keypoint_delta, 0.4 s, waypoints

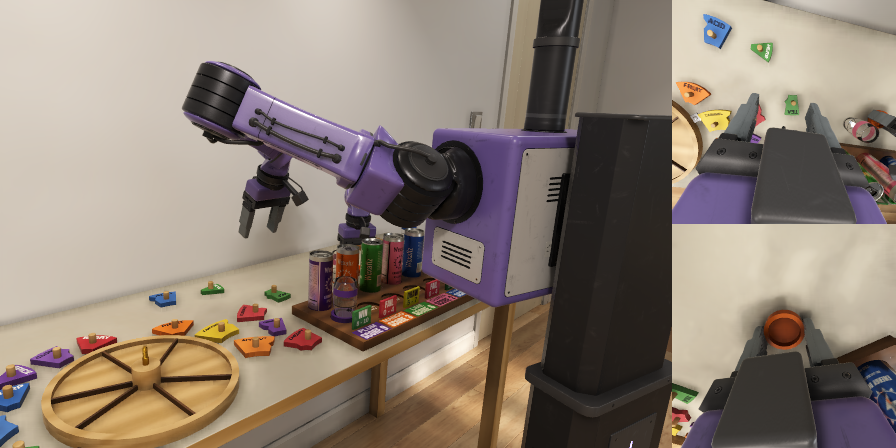R 67 446 1279, -3 100 8, 94 0 35, 54. L -169 290 1075, -26 93 27, 72 0 70, 68. Base. Camera 466, 1 25 97, 100 -4 0

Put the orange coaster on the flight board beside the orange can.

R500439500505500501495500497 L500500500
